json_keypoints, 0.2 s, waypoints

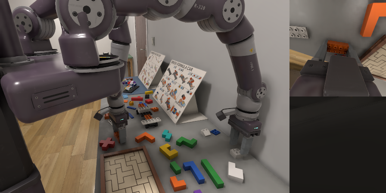R 459 -442 43, -1 0 -100, -57 -82 0, 44. L 233 -15 16, 0 0 -100, -29 -96 0, 63. Base. Camera -133 -529 447, 67 64 -37, 68 -73 -3
{"right": {"points": [460.3, -441.5, 162.6, 477.9, -415.2, 42.4, 440.9, -468.0, 42.7]}, "left": {"points": [233.0, -15.4, 135.9, 220.8, -54.7, 15.8, 244.6, 24.6, 16.0]}, "base": [0.0, 0.0, 0.000]}

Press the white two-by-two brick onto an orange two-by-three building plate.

{"right": {"points": [460.6, -443.3, 162.0, 477.9, -415.7, 42.1, 441.7, -469.0, 41.9]}, "left": {"points": [235.1, -15.4, 153.2, 224.0, -49.9, 33.2, 245.0, 20.2, 33.3]}}
